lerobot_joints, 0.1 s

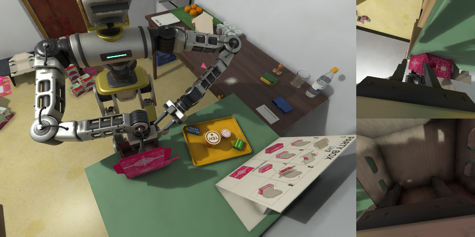R joints 73 12 -84 96 74 -94 82, 389 17 853, 0 0 -100, 2 -100 0, 80. L joints 79 75 -112 133 108 -13 132, 332 104 891, 25 -83 -50, 96 29 0, 43. Torso joints 377. Base. Camera 735 -5 1570, -51 25 -82, 34 94 7
{"right_j1.pos": 72.9, "right_j2.pos": 12.1, "right_j3.pos": -83.9, "right_j4.pos": 96.2, "right_j5.pos": 73.5, "right_j6.pos": -94.1, "right_j7.pos": 81.7, "right_grip.pos": 73, "left_j1.pos": 79.4, "left_j2.pos": 74.9, "left_j3.pos": -111.7, "left_j4.pos": 132.5, "left_j5.pos": 108.3, "left_j6.pos": -12.9, "left_j7.pos": 132.4, "left_grip.pos": 39, "t1.pos": 376.9, "forward.pos": 0.0, "left.pos": 0.0, "turn_left.pos": 0.0}

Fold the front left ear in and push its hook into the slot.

{"right_j1.pos": 72.4, "right_j2.pos": 12.0, "right_j3.pos": -84.4, "right_j4.pos": 95.7, "right_j5.pos": 73.1, "right_j6.pos": -93.6, "right_j7.pos": 81.5, "right_grip.pos": 73, "left_j1.pos": 80.7, "left_j2.pos": 71.6, "left_j3.pos": -112.2, "left_j4.pos": 128.7, "left_j5.pos": 111.6, "left_j6.pos": -11.7, "left_j7.pos": 131.8, "left_grip.pos": 39, "t1.pos": 376.7, "forward.pos": -0.2, "left.pos": 0.0, "turn_left.pos": 0.0}
